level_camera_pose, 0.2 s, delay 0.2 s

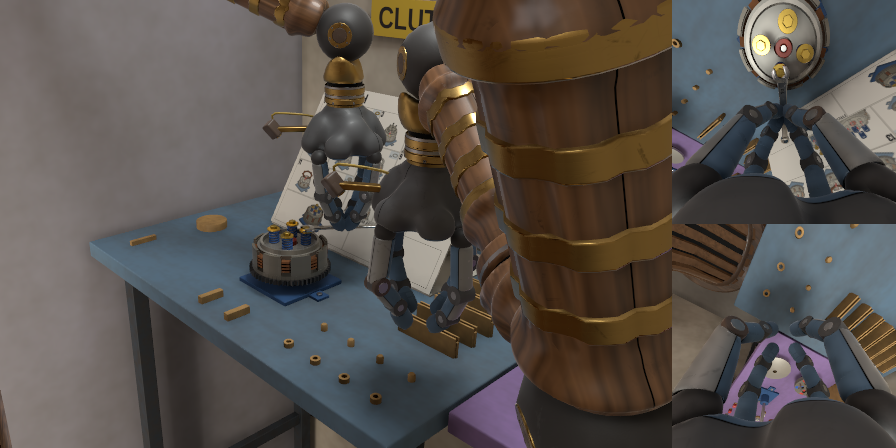R 106 374 685, 0 100 -1, 86 0 51, 29, tips 0 -25 179, 25 0 179, 0 24 178, -25 0 179. L 18 373 983, 1 100 0, -75 1 66, 1, tips 0 9 181, 11 -2 181, 0 -12 181, -12 1 181. Base. Camera 1307, 0 36 93, 100 -1 0
R526593421500600499586500551029t500500500i500500500m500500500r500500500 L504593496501600500425501566001t500500500i500500500m500500500r500500500 B500500500

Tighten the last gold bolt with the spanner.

Rt500501499i499500500r501500500 L508591497501600500425501566000t500484491i478502487m499522487r521500487
